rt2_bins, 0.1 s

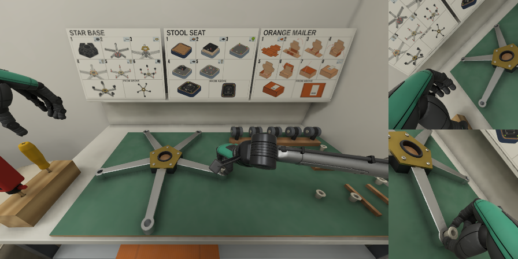R 512 -106 59, 10 -5 -99, 94 34 8, 5, tips 17 32 124, 16 59 126, 7 44 66, -10 42 59, -21 40 54. L 461 364 283, -1 0 -100, -98 20 1, 62, tips 15 -8 124, 21 -85 126, 4 -85 125, -12 -86 122, -27 -88 109. Base. Head 0 20. Camera 192 0 434, 84 0 -54, 0 -100 0

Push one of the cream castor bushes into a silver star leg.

0 127 128 127 128 128 128 255 128 128 128 128 128 128 128 128 128 128 128 128 128 128 128 128 128 128 128 128 128 91 128 128 128 128 128 128 128 128 128 128 128 128 128 128 128 128 128 128 128 128
